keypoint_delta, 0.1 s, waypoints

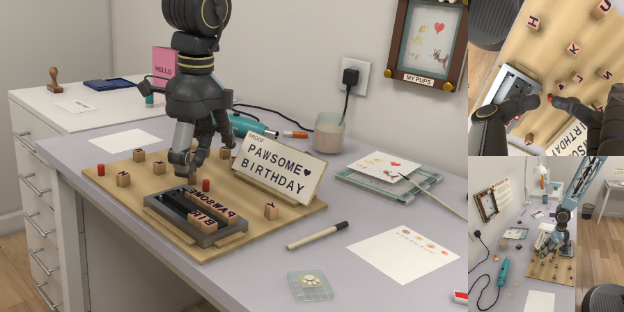R -53 343 770, 1 100 3, 30 -3 95, 18, tips 0 -22 158, 30 121 160, 0 19 160, -30 120 161. Base. Camera 399, 2 38 92, 100 -5 0

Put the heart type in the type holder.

R500504531510501502485499514t500500500i500505496m500500501r500505496 B499500500
